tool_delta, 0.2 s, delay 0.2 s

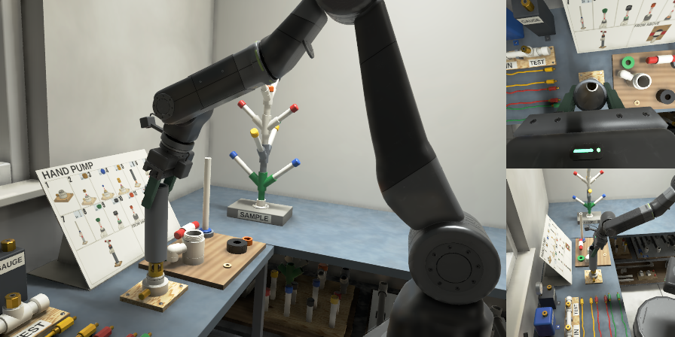R -199 247 833, -34 93 13, 36 0 93, 49. Base. Camera 476, 1 20 98, 100 -6 0

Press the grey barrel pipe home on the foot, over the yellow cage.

R489500527500500500490 B500500500
